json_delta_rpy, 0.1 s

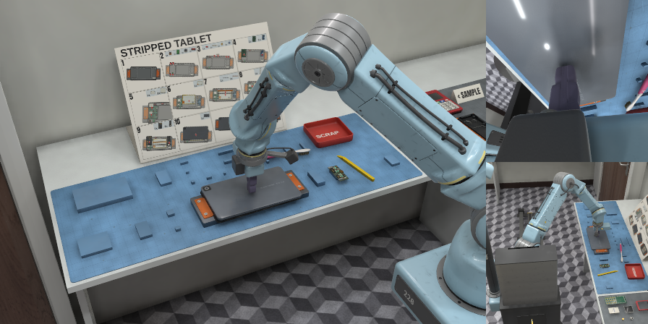R 341 -448 46, -1 -8 -100, -8 -99 8, 0. Base. Camera 740 480 877, -30 -74 -60, -92 39 -2

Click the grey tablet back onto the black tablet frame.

{"arm": {"position": {"x": 0.0, "y": -0.4, "z": -1.3}, "rotation": {"roll": 0.4, "pitch": 0.4, "yaw": 0.2}}}
